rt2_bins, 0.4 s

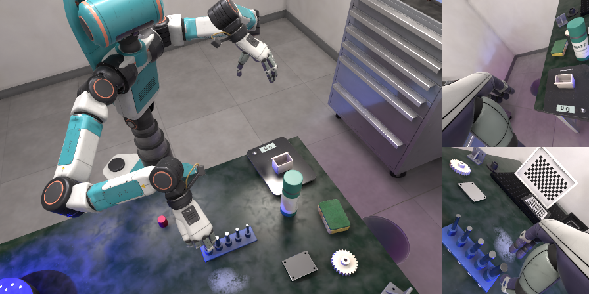R 548 -440 860, -1 0 -100, 84 -54 0, 36, tips 15 22 122, 23 73 123, 6 73 123, -9 31 78, -18 32 70. L 517 63 1030, 0 0 -100, -100 0 0, 93, tips 15 10 122, 21 -103 119, 4 -105 123, -13 -106 119, -28 -102 98. Camera 804 -721 1660, -33 56 -76, 91 40 -9

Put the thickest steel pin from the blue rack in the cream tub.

0 128 128 122 128 127 127 160 128 130 128 128 128 128 128 127 128 128 128 128 128 128 128 128 128 128 128 128 128 0 128 128 128 128 128 128 128 128 128 128 128 128 128 128 128
